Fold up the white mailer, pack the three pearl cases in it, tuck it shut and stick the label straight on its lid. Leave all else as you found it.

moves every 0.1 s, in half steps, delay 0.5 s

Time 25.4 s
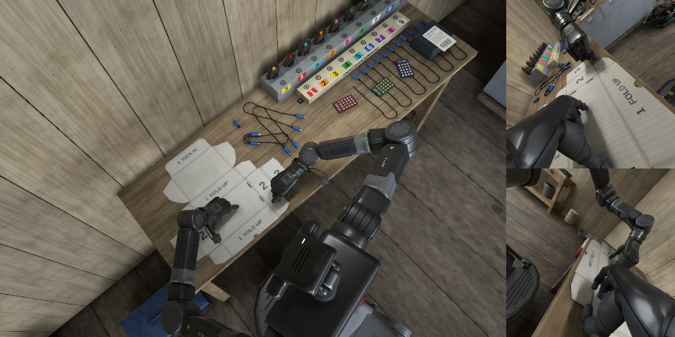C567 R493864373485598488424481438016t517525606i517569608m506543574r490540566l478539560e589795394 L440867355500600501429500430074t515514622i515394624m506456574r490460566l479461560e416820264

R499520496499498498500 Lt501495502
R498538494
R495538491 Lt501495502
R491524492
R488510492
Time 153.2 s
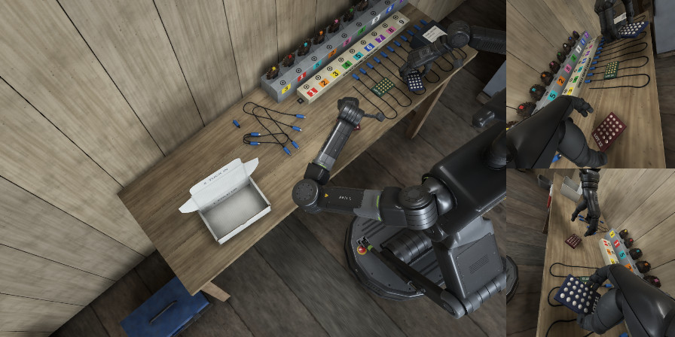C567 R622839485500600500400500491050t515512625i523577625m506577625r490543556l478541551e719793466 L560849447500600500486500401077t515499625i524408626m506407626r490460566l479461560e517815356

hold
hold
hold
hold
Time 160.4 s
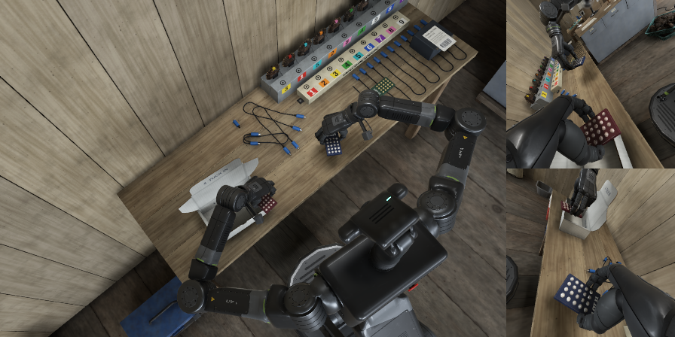C567 R537839417500600500401500489050t515513625i523577625m506578626r490543556l478541551e635793400 L474839361500600500428500431050t515488625i524423625m506423625r490458556l478458550e428807276

B496542501
B496534501
B497528501
B498521500
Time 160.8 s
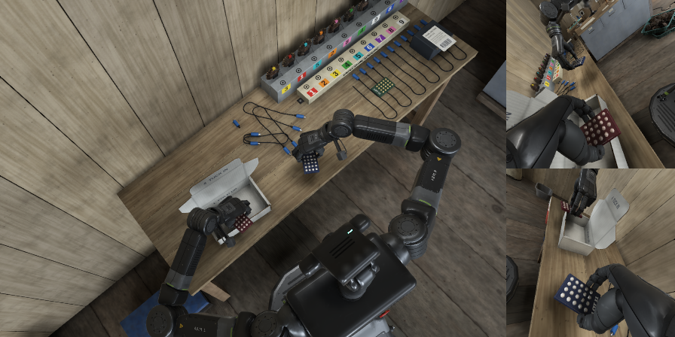C567 R516839401501600500401501489050t515513625i523577625m507578626r490543556l478541551e614793384 L453839344500600500428500430050t515488625i524423625m506423625r490458556l478458550e408807259

B499514500
Rt502519498 B500507500
hold
hold
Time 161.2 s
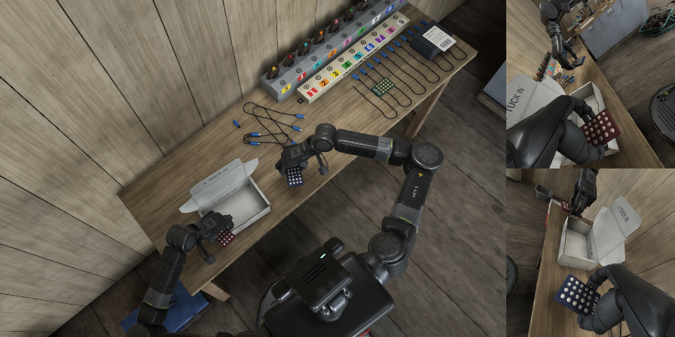C567 R502839389500600500401500489050t514512624i523577625m507577626r490543556l478541551e600793373 L440839333500600500429500430050t515488625i524423625m506423625r490458556l478458550e395807247

hold
hold
hold
L516502536500506500500
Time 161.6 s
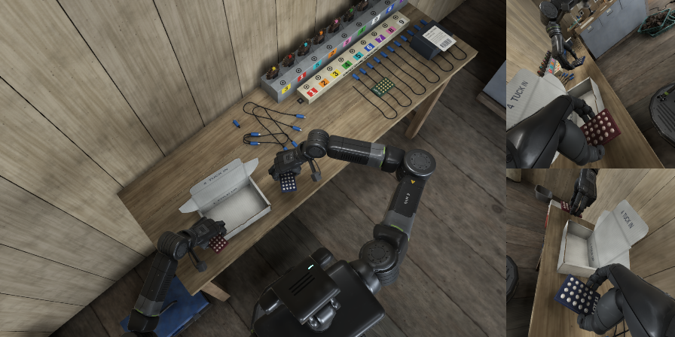C567 R497839385500600500401500489050t514512624i523577625m507577626r490543556l478541551e595793369 L435839329500600500429500430050t515488625i524423625m506423625r490458556l478458550e390807243

L535508575500512500500
L550510606500518500500
L549512609500518500500
L546516602500518500500
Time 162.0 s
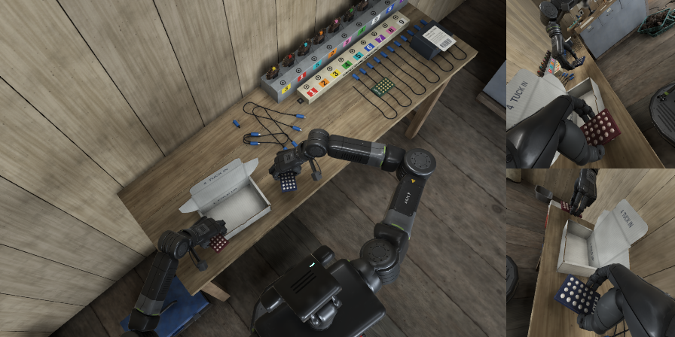C567 R498839386500600500401500489050t515512625i523577625m507577626r490543556l478541551e595793369 L435839329500600500429500430050t515488625i524423625m506423625r490458556l478458550e390807243

L541526585501514502500
L530548563503510500500
L519572539503506500500t500478496r500499500
L507590518502504499500
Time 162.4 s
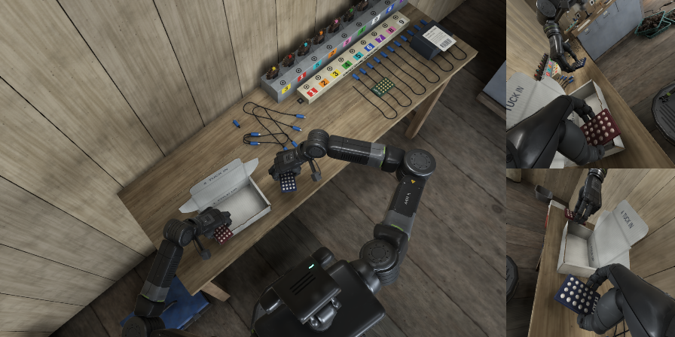C567 R497839385500600500401500489050t515512625i523577625m507577626r490543556l478541551e595793369 L440841340500600500424500435050t515488625i524423625m506423625r490458556l478458550e393809256

L502592506
L500570500e512524496
L500542497
L500518497
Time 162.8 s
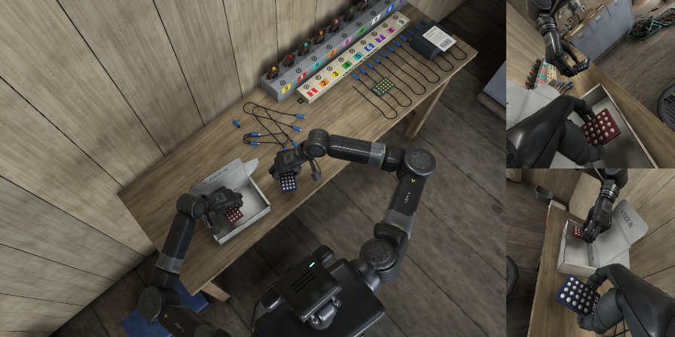C567 R498839386500600500401500489050t515512625i523577625m507577626r490543556l478541551e595793369 L448846357500600499418500442050t515488625i524423625m506423625r490458556l478458550e402811274

L499510496
hold
hold
Rt503519498
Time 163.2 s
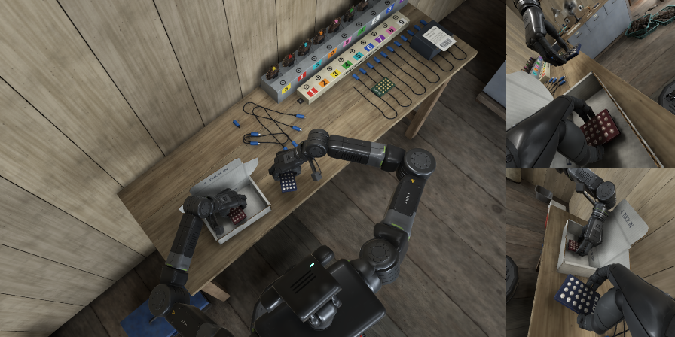C567 R498839385500600500401500489050t515512625i523577625m507577626r490543556l478541551e595793369 L449863360500600499417500444050t514488624i524423625m506423625r490457556l478458550e407818275

hold
hold
Lt501489499i500505500m500506499
Lt500501500i500501500m500501500
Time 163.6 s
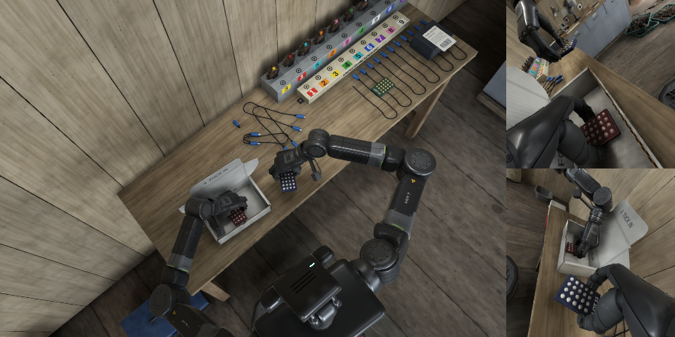C567 R498839385500600500401500489050t515512625i523577625m507577626r490543556l478541551e595793369 L449866360500600500417500444050t514488624i524423625m506423625r490457556l478458550e407819274

Li500499500m500499500
Lt500501500i500498500m500498500
Rt500519498 Lt500501500i500497500m500497500
Lt500502500i500497500m500497500
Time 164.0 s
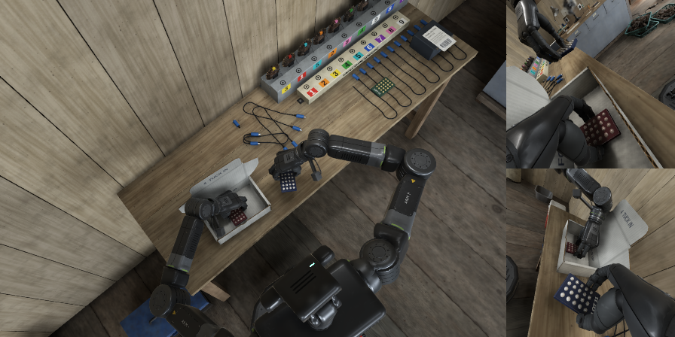C567 R498839386500600500401500489050t516512625i523577625m507577626r490543556l478541551e595793369 L449866360500600500417500444050t514488624i524423625m506423625r490457556l478458550e407819274

Lt500505500i500493500m500493500r500502503l500501503
Lt500503500r500503504
Lt500501500i500495500m500495500r500502507l501502506
Ll501501503
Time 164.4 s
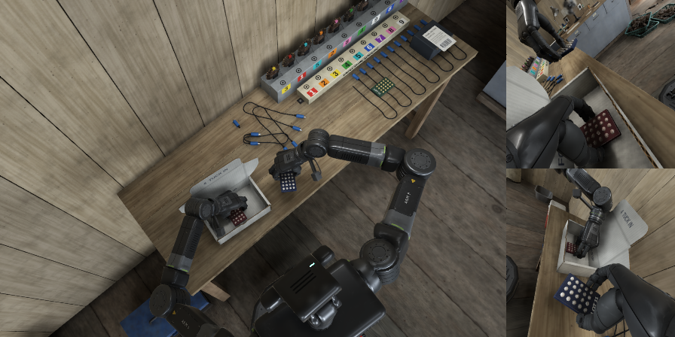C567 R498839386500600500401500489050t516512625i523577625m507577626r490543556l478541551e595793369 L449866360500600500417500444054t514490624i524422625m506422625r490457556l478458550e407819274

L500484497r500500504l501502503
L500458497l501501503
L499428498r500500502
L499412496r500500502l500500502
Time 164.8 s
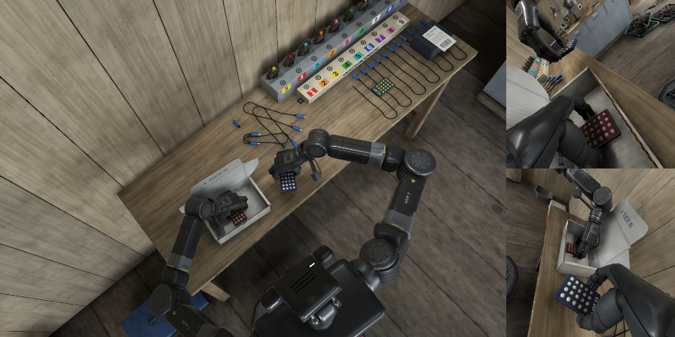C567 R498839386500600500401500489050t515512625i523577625m507577626r490543556l478541551e595793369 L449866360500600500417500444064t514494624i524415626m506415625r490459559l478459553e407819274

L488412482500494500500
L471420454500486500500
R479498486500494500500 L450440428500476500500
R441502468500484500500 L439462411500470500500
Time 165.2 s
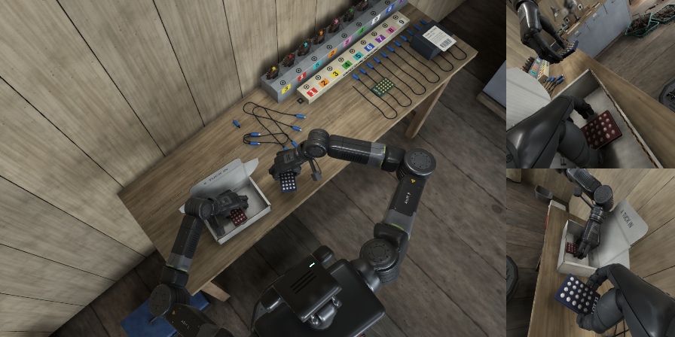C567 R498839386500600500401500489050t515512625i523577625m507577626r490543556l478541551e595793369 L449863360500600500417500444065t514494624i524413626m506413625r490460564l479461557e406818275

R407504452500474500500 L432480403499468498500
R395506446502470499500 L431486401499466498500e456482379
R395506446502470499500 L431488401499466498500
R396506445500470500500 L433488400500466500500
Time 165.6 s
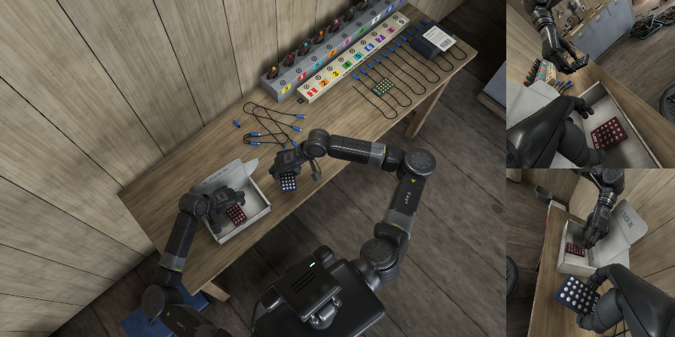C567 R498839386500600500401500489050t515512625i523577625m507577626r490543556l478541551e595793369 L447847357500600500419500441066t514494624i524413626m506413625r490460566l479461559e401812273

R395506443500470503500e388512513 L433488397498468501500
R394506444501470502500 L433488400498468501500
R395506446501472502500 L446488420500474500500
R398508446500472500500 L471494454500484500500
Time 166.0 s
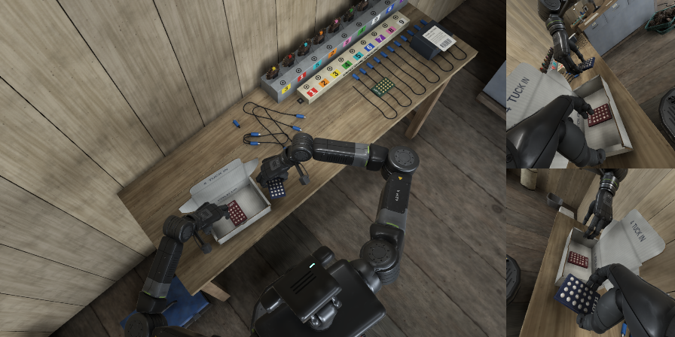C567 R484840379500600500403500475050t515512625i523577625m507577626r490543556l478541551e582796374 L435842340500600500433501426066t514494624i524413626m506413625r490460566l479461559e392810252

R418504458500476500500
R456500477
R488498494
R504498499500500503500
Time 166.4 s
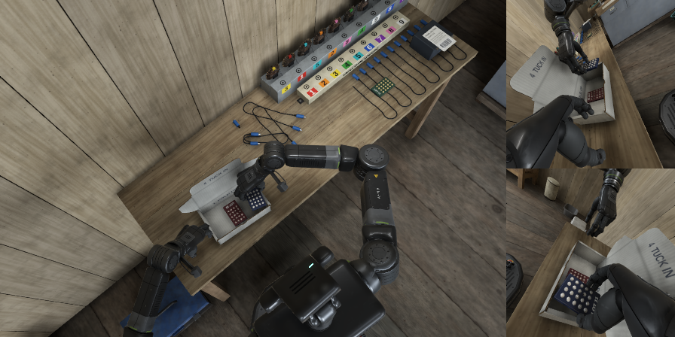C567 R464842369500600500410500457050t515512625i523577625m507577626r490543556l478541551e561799377 L422840322500600500450500413066t514494624i524413626m506413625r490460566l479461559e388803228

Rt500519497i499491499
hold
hold
hold
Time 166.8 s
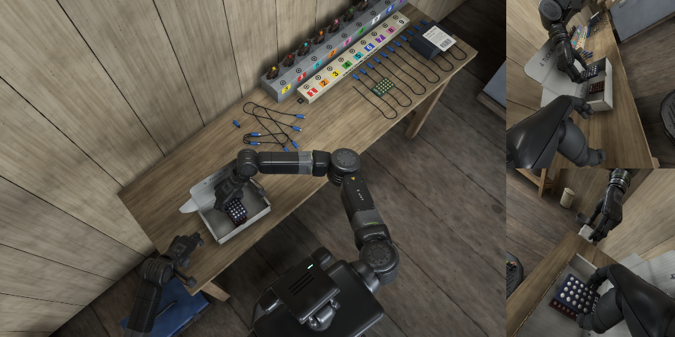C567 R448843361501600500417501444050t515512625i523577625m507577626r490543556l478541551e543800375 L417840316500600501457500410066t514494624i524413626m506413625r490460566l479461559e388800220

R504498502 L503498500
R505498503 L504498502
R505498503
L504498502
